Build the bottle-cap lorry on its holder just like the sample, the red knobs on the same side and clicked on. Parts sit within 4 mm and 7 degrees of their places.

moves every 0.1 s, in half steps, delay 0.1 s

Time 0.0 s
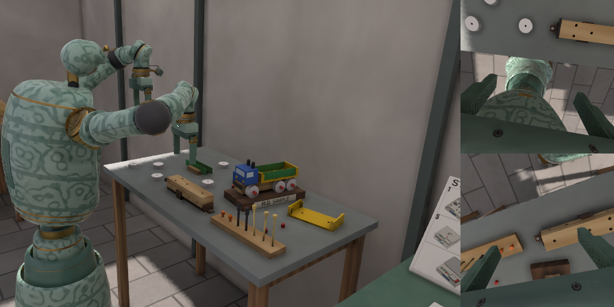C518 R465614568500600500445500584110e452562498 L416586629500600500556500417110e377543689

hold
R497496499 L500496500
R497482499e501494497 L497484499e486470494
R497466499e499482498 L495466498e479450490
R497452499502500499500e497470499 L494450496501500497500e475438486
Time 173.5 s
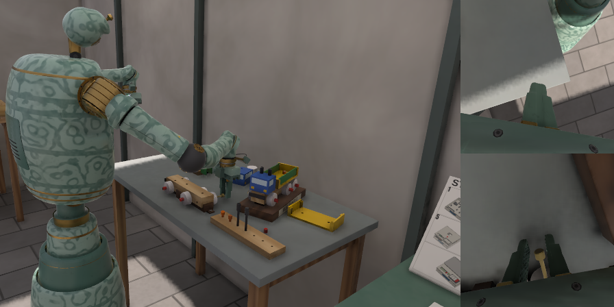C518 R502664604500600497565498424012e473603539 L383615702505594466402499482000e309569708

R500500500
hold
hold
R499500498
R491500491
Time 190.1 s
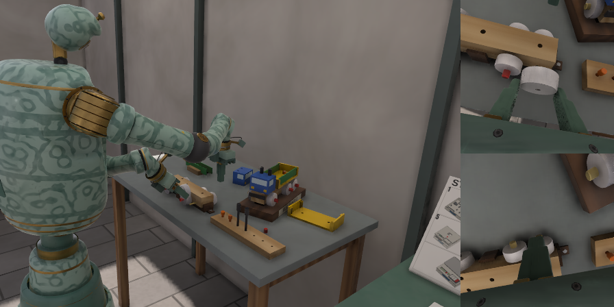C518 R497646599501600499565498424000e477591530 L462649573553571545564501424049e376628589

hold
R498502501 L498504501
hold
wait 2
R498514501 L497520499
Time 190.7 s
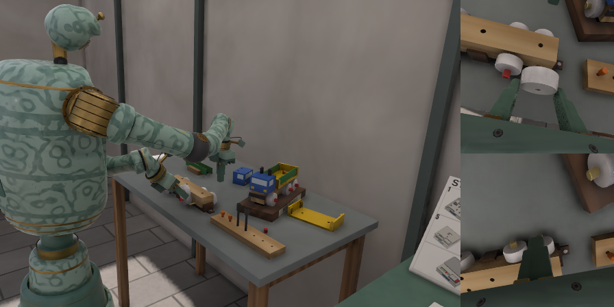C518 R496647599501600499565498424000e476591530 L462650573553571545564501423049e376628589

R498532501500502500500 L498540501
R497550499 L498552501
R496560497 L499554503
R496556497 L501548502
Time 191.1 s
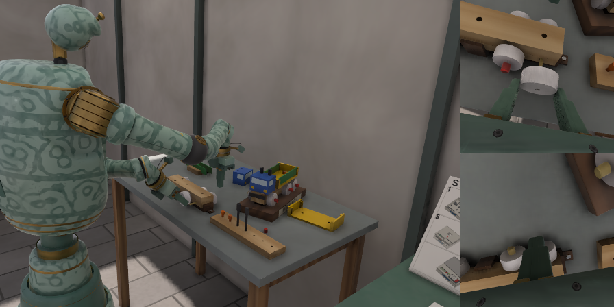C518 R496654599501600498564498423000e475593531 L461658574553571546565501424049e375629590

R496546495 L504536503e504496513
R494534496 L504518503
R493528495
L499502498
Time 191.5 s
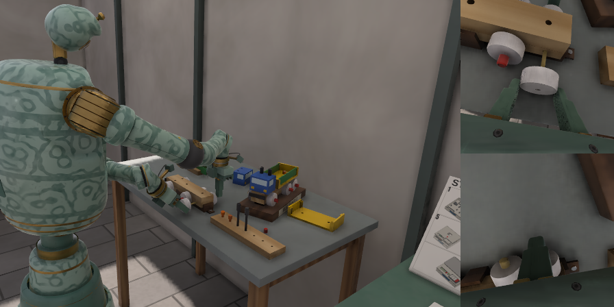C518 R495663598501600498564498423000e472597532 L462664574553571546564501424049e375628592

R499506498
hold
hold
hold
hold
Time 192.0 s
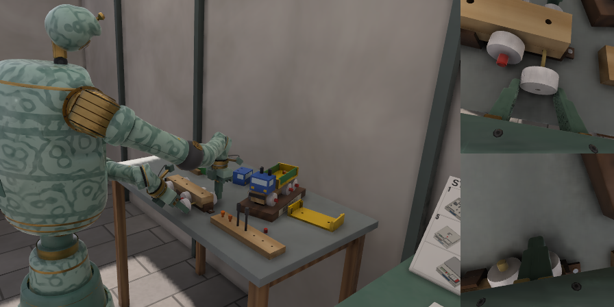C518 R495664598501600499564498423000e472598531 L462664574553571545564501424049e375628592

hold
L500500500
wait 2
L501500502
R496500497 L504500505498500501500
L507500505
L507500505
L507500505
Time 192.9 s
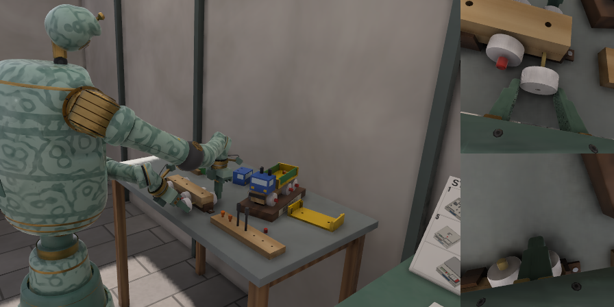C518 R495664598501600499564498423000e472598531 L463663575553572545564500424049e376628592

L508500507
L507500505
hold
hold
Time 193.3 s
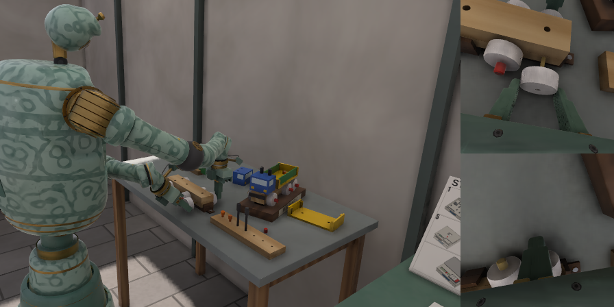C518 R495664598501600499564498423000e472598531 L465663576553572545564500424049e377627593

hold
L507502505
L512502510
L508502507
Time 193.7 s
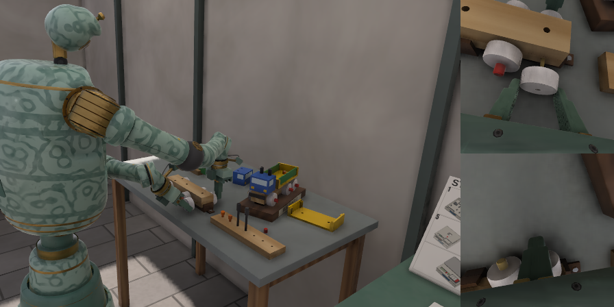C518 R495664598501600499564498423000e472598531 L465663577553572545564500424049e377627593

L501502502500500500511
hold
hold
hold
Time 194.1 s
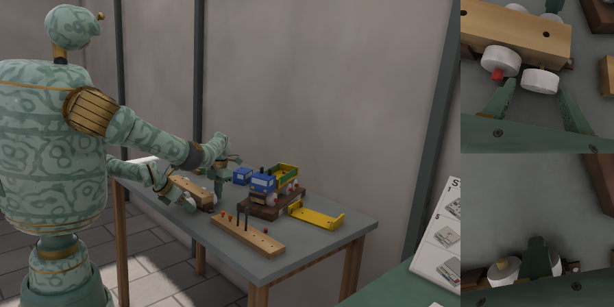C518 R495664598501600499564498423000e472598531 L466664578553572545565500424060e378627594

hold
hold
R503488501 L490484494
R506472504 L479466490500502500500
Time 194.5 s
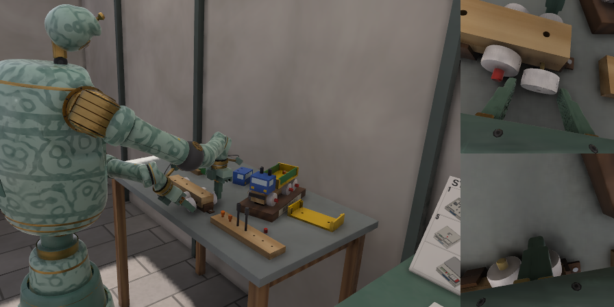C518 R495664598501600499564498423000e472598531 L466664578553572545565500424060e378627594

R509446505 L462452503499512503500e469512524
R505428497498500501510 L447448524497524504500e454510561
R501428462491502509507 L436452551495540507500e438498602
R500440422485504519514 L432458571496552511500e429480633
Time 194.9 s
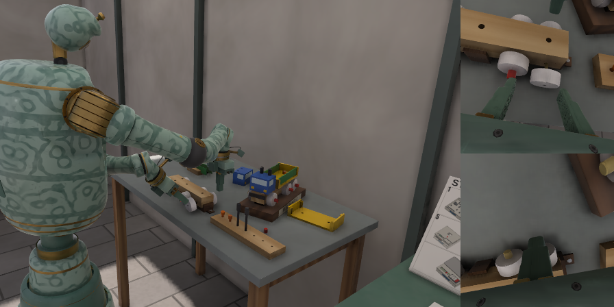C518 R496654598501600498564498423000e475595530 L459654579556573539557500418060e372629599

R500454395478506528500 L433460577497558513500e426456648
R499460385475508535511 L434462575497560513500e425436646
R497462381472508538500 L433462573497562513500
R495464382472508538506 L432464571500562513500
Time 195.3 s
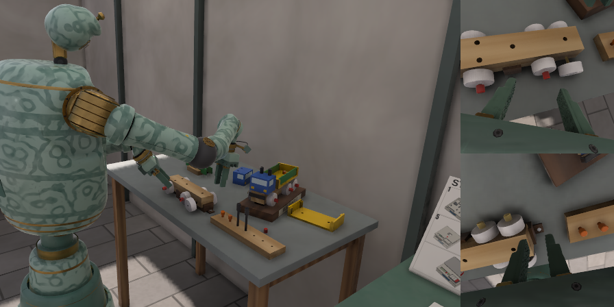C518 R496643579484598486561499421024e483591518 L445646593560579514521501402060e356621627

R495466391476506532500 L432462571500562513500
R497470403478506528500e532448447 L432464569500562513500
R498476428484504521500e524450462 L431464572502562513500
R499484452489504514500e516460474 L432462574504562513500
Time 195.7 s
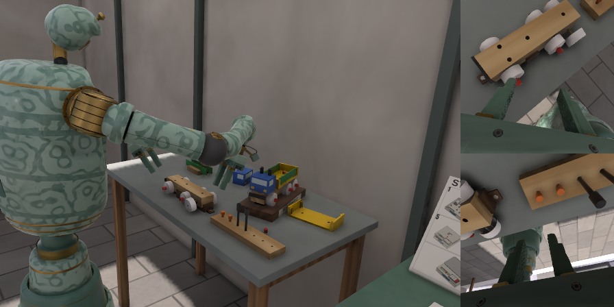C518 R495636557462588472557498418030e491583505 L431638607553584488477500403060e339602648

R499494476495502509500 L432462574506562513500
R500500491 L432462574505562511500
L429462577507562510500
L425460579509562509500
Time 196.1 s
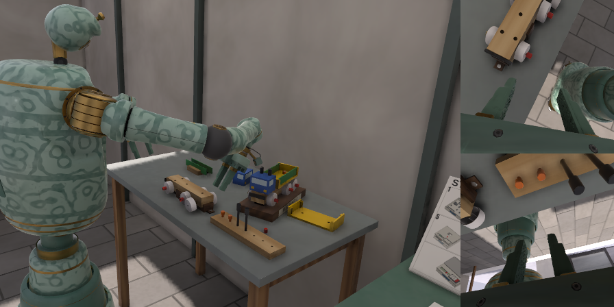C518 R495633551456584469556499417030e493578502 L416630622536589471438500422060e327586654

L424460582509562509500
L425460584510560506500
L429462582509554505500
L436466574509546505500
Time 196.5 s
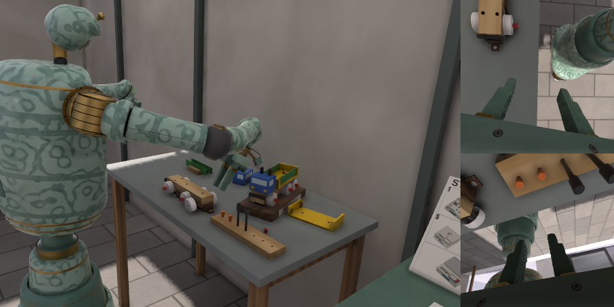C518 R495633551456584469556499417030e493578502 L401621638517592465410500456060e320576656

L452474557506534504500
L468484538505522502500
L483492520
hold
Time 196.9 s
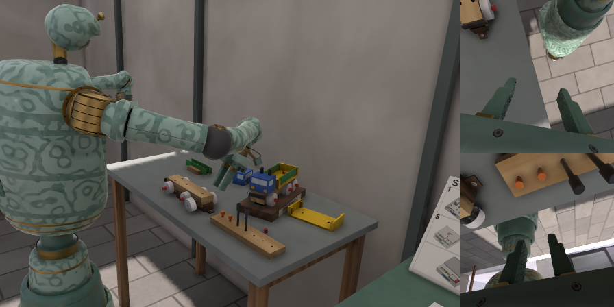C518 R495633551456584469556499417030e493578502 L390615650507594466402500480060e316572655

L498500501501500502500
L500502500
hold
hold
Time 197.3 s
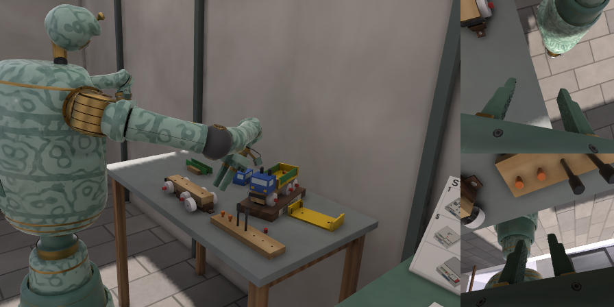C518 R495633551456584469556499417030e493578502 L389615651506594467402499481060e316571656

B502497500
B506492500
B511486499
B516481499
